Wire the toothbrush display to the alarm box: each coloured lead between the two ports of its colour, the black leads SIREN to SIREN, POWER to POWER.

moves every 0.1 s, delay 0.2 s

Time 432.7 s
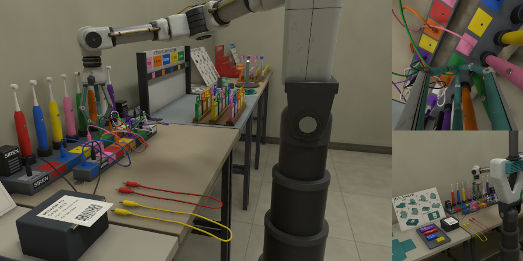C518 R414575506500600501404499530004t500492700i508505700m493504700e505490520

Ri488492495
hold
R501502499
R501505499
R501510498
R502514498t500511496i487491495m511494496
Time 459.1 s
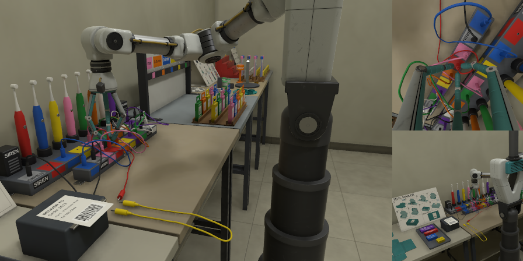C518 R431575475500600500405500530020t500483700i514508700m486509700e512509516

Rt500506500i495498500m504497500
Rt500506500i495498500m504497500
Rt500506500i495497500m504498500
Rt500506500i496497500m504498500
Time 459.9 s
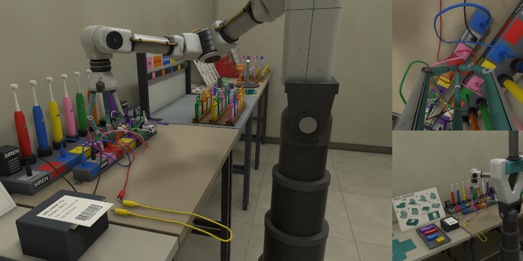C518 R431575475500600500405500530004t500493700i508505701m492505700e512509516

Rt500511496i487493495m511494495
hold
hold
R501500498
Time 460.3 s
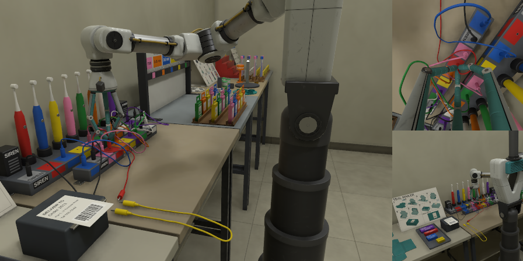C518 R431575475500600500405500530002t500495700i507505700m493504700e512509516

R501503498
R501506498
R501510499
R502514499t500510496i486491494m513492494
R503515499t500511496i485490493m514491494
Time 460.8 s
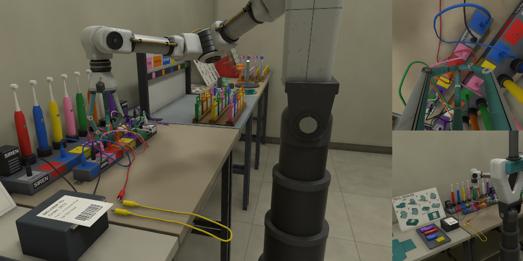C518 R431575475500600500405500530002t500495699i507505700m493504700e512509516

R503516499t500513495i484491493m515492494
R502514499m515492494
R502515499
Ri485491494
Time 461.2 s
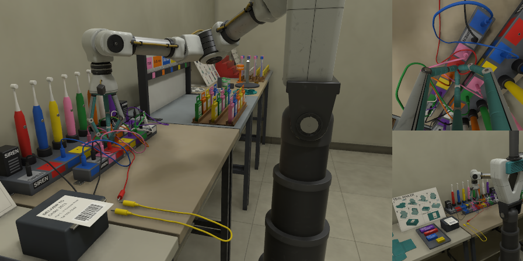C518 R431577475499600500405499530001t500495699i506504699m493504699e513510516

R502514499
R502511499
R502507499
R501506499
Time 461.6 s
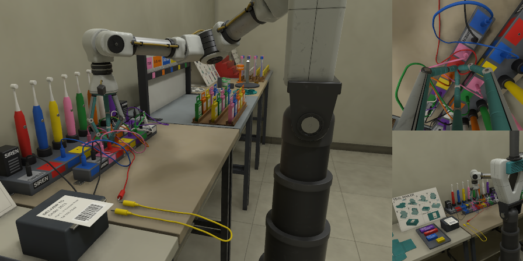C518 R431577475499600501405499530001t500495699i506504699m493504698e513510516

R501505499
R501504499
hold
hold
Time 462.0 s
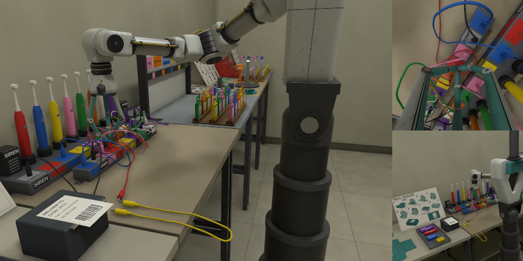C518 R431577475499600500405499530001t500495699i506504699m493504699e513510516

R501502499t500510496i487492494m513493495
R501499499t500501499i496497498m505498498
Rt500492500i505503500m496503500
R501499499t500489501i508505500m493505501
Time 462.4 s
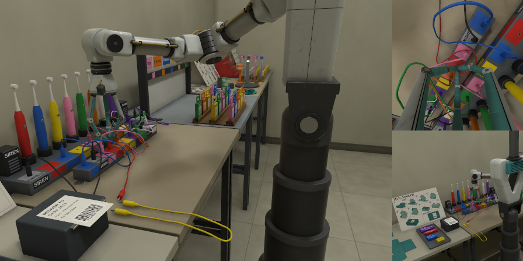C518 R431576475500600500405500530003t500493699i507504699m492504699e513510516

Rt500490501i508505500m492505501
Rm496503500
R501498499t500499500i501501500m499501500
R501497499
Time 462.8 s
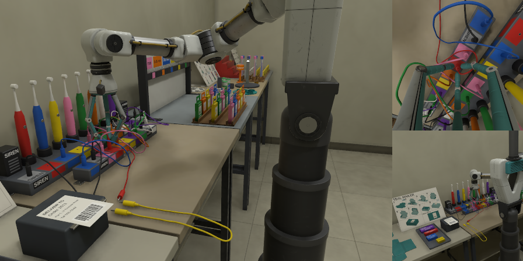C518 R431577475500600500405500530023t500482700i515509699m485509699e513510516

R501492499499499500500
R501485499
R501472499498498500500
R501459499498497500500
R501447497497496501500e497478510
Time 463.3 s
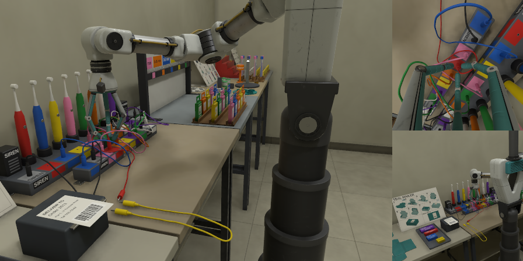C518 R431574475500600499404500529022t500482700i515509699m485509699e513508517

R504443493495494501500e497476511
R510451483492490502500
R515465473489486503500
R519483465487484504500
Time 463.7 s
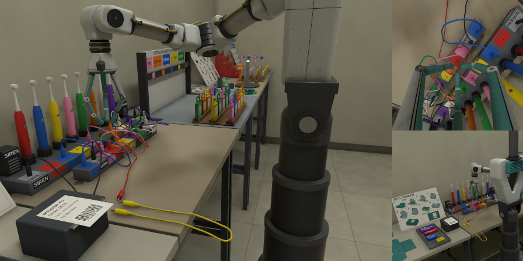C518 R431556474499600495403500524022t500482700i515509699m485509699e512501520

R521495461486484504500
R522502459486484505500
R522503459486483505500
R522504460486483505500
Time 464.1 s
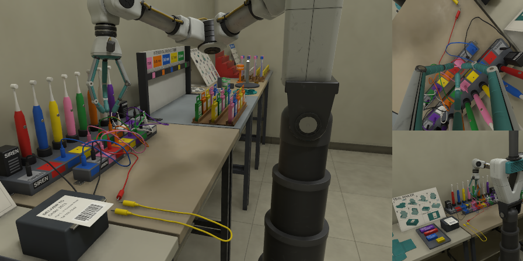C518 R437551461496598479400497505022t500482700i515509699m485509699e516504522

R521505460486483505500
R520510461485484505500
R519516463486484505500
R517527467486484506500
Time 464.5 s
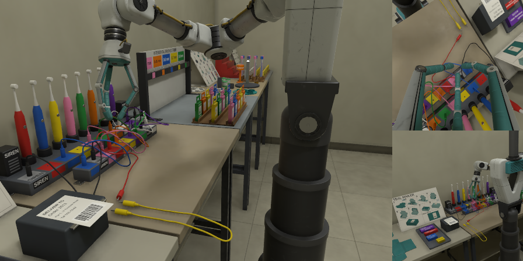C518 R445552446496593463401490486022t500482700i515509699m485509699e521509523

R515537471486485507500
R512545477487486508500
R510546482488488508500
R507537488491491506500
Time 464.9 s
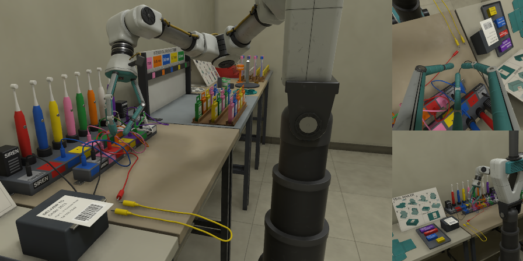C518 R450562434498585447407480470022t500482700i515509699m485509699e528517521

R505526492494495504500
R503513495
hold
hold
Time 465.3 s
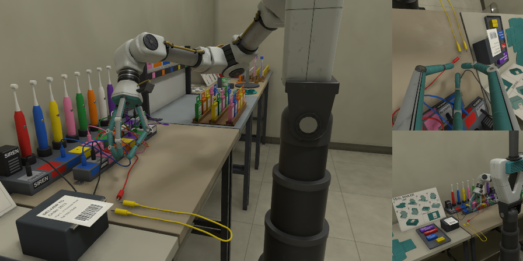C518 R452573430498579439412470464022t500482700i515509699m485509699e533522520

hold
R501503496
R501508492
R502518484500502501500
R502525478500503501500
